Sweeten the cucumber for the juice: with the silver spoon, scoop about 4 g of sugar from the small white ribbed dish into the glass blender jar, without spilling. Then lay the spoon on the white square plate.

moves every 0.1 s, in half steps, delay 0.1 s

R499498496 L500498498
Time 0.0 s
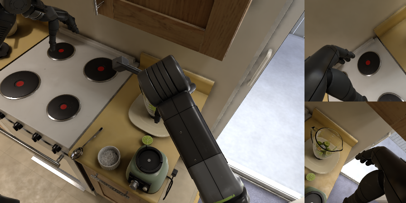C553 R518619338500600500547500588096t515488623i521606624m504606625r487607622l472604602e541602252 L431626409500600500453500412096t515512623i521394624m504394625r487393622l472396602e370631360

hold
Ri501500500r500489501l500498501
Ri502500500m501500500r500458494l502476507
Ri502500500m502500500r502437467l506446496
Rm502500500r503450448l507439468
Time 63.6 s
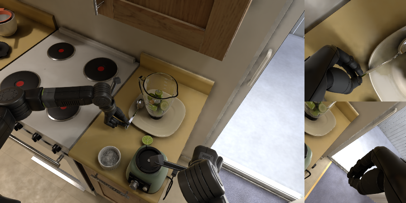C553 R543656305511599495541500591000t515542624i523550626m506550625r490542560l479540555e559632217 L486713378572565477557425468000t515460624i524448625m506448625r490457556l478458551e389664363

hold
hold
hold
hold
hold
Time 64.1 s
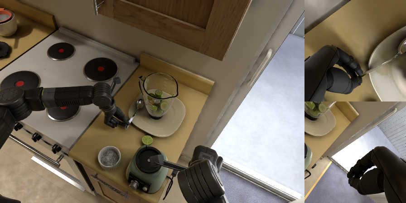C553 R543656305511599495541500591000t515542624i523550626m506550625r490542560l479540555e559632217 L486713378572565477557425468000t515460624i524448625m506448625r490457556l478458551e389664363

hold
L498496498t501487495i498508496
L500496498t500495498i499503498m500502499
L502496498t500501500i500499500m500499500
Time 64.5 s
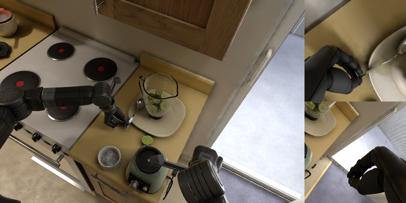C553 R543656305511599495541500591000t515542624i523550626m506550625r490542560l479540555e559632217 L486713378572565477558425468000t515460624i524447624m506448625r490457556l478458551e389664363

L502494498t500501500
Lt500501500i500498500m500498500
Lt500502500i500498500m500497500
L496496499t500504500i500495500m500495500
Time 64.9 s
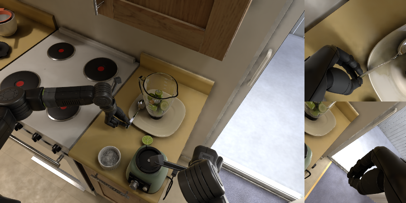C553 R543656305511599495541500591000t515542624i523550626m506550625r490542560l479540555e559632217 L486713377572565477557425468001t515462624i524445625m506446625r490457556l478458551e390664363

L492492500t500510500i500490501m500489500r500501502l500501501
L484488503i500491501m500489500r500502506l501502505e486488503
L477482507i500493500r500502504l500502504
L467474508i500497500m500497500r500502506l501501506
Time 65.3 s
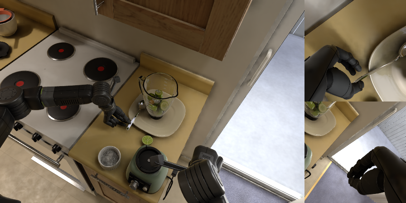C553 R543656305511599495541500591000t515542624i523550626m506550625r490542560l479540555e559632217 L485711378573565477557425468021t515471624i524436625m506435625r490458559l478460554e389663363

L460464512r500501505
L446452516r500501505l501501504
L438442518r500500502l500500502
L437438520r500500501l500500501
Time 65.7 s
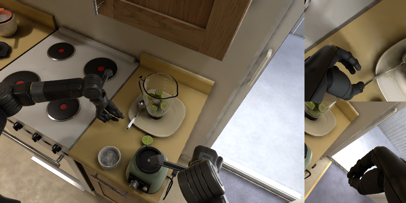C553 R543656305511599495541500591000t515542624i523550626m506550625r490542560l479540555e559632217 L476704381573565477557425468024t515472624i524434625m506434625r490460565l479461559e382660364

L439440520
L452454513
L467468508
L484484503
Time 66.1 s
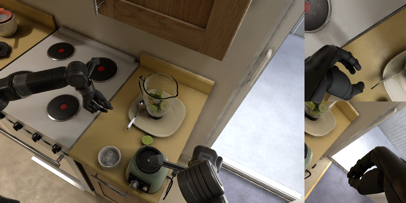C553 R543656305511599495541500591000t515542624i523550626m506550625r490542560l479540555e559632217 L465693384573565477557425468024t515472624i524434625m506434625r490460566l479461559e372655363

hold
hold
hold
hold
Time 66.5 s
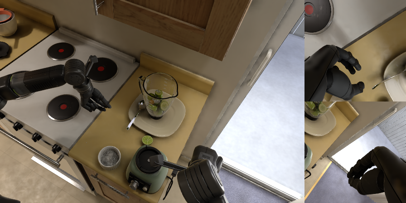C553 R543656305511599495541500591000t515542624i523550626m506550625r490542560l479540555e559632217 L464692384573565477557425468024t515472624i524434625m506434625r490460566l479461559e370655363

hold
hold
hold
hold
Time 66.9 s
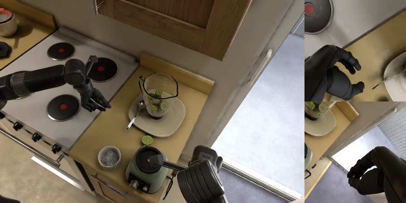C553 R543656305511599495541500591000t515542624i523550626m506550625r490542560l479540555e559632217 L464692384572565477557425468024t515472624i524434625m506434625r490460566l479461559e370655363

hold
hold
hold
hold
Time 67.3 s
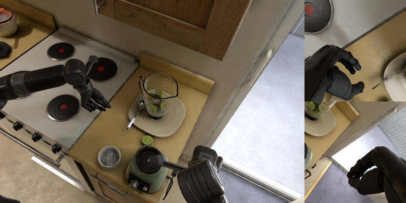C553 R543656305511599495541500591000t515542624i523550626m506550625r490542560l479540555e559632217 L464692384572565477557425468024t515472624i524434625m506434625r490460566l479461559e370655363

done
